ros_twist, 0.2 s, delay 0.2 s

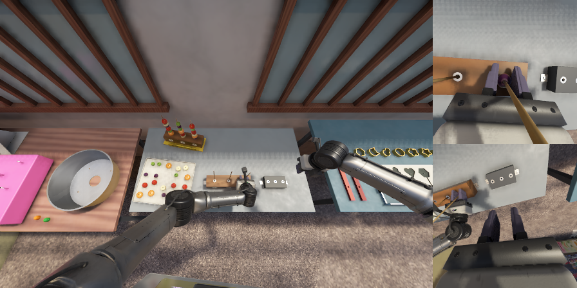R 437 -355 318, 0 0 -100, 0 -100 0, 24. L 420 -135 82, 63 1 -78, 1 -100 0, 25. Base. Head 6 64. Camera 222 6 941, 43 4 -90, 10 -99 0

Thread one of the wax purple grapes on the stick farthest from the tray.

right_twist: {linear: {x: 0.000, y: 0.000, z: 0.000}, angular: {x: 0.00, y: 0.00, z: 0.00}}
right_gripper: {position: 0.024}
left_twist: {linear: {x: 0.000, y: 0.000, z: 0.000}, angular: {x: 0.00, y: 0.00, z: 0.00}}
left_gripper: {position: 0.035}
cmd_vel: {linear: {x: 0.000, y: 0.000}, angular: {z: 0.00}}
head: {pan: 0.00, tilt: 0.00}
